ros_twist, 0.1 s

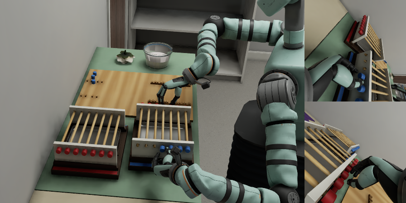R 428 210 90, 14 26 -96, 88 42 24, 14, tips 13 26 105, 20 53 106, 6 53 105. L 337 460 85, 39 -92 0, -68 -29 67, 11, tips 13 -23 104, 13 -56 106, 6 -37 59. Base. Camera 4 1363 890, 32 -78 -54, -91 -41 4

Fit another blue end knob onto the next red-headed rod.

right_twist: {linear: {x: 0.000, y: 0.000, z: 0.000}, angular: {x: 0.00, y: 0.00, z: 0.00}}
right_gripper: {position: 0.015}
right_thumb: {thumb_x: 0.000, thumb_y: 0.000, thumb_z: 0.000}
right_index: {index_x: 0.000, index_y: 0.000, index_z: 0.000}
right_middle: {middle_x: 0.000, middle_y: 0.000, middle_z: 0.000}
left_twist: {linear: {x: -0.020, y: 0.049, z: 0.000}, angular: {x: 0.00, y: 0.00, z: 0.00}}
left_gripper: {position: 0.011}
left_thumb: {thumb_x: 0.000, thumb_y: 0.000, thumb_z: 0.000}
left_index: {index_x: 0.000, index_y: 0.000, index_z: 0.000}
left_middle: {middle_x: -0.010, middle_y: -0.001, middle_z: 0.015}
cmd_vel: {linear: {x: 0.000, y: 0.000}, angular: {z: 0.00}}
